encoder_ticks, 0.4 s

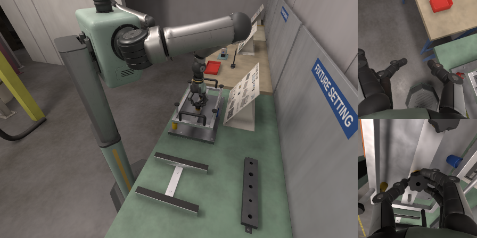R joints 102 29 -127 119 -60 -6 -156, 423 -162 143, 1 -4 -100, 87 -49 3, 39, tips 0 -28 144, 23 15 144, 0 29 147, -23 21 146. L joints 103 67 -116 129 -63 -39 -109, 528 338 243, 57 14 -81, 26 -96 2, 44, tips 0 31 145, 23 -102 129, 0 -30 147, -23 -100 132. Torso joints 894. Base. Camera -150 -821 772, 41 63 -66, 83 -56 -2
3210,2383,599,3397,1368,1982,273,39,0,-28,144,23,15,144,0,29,147,-23,21,146,3218,2808,725,3512,1327,1601,807,44,0,31,145,23,-102,129,0,-30,147,-23,-100,132,894,0,0,2048

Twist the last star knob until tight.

3166,2411,660,3376,1316,1990,861,25,0,-3,135,23,12,143,0,10,142,-23,10,142,3218,2808,725,3513,1326,1601,808,44,0,31,145,23,-102,129,0,-30,147,-23,-104,128,894,0,0,2048
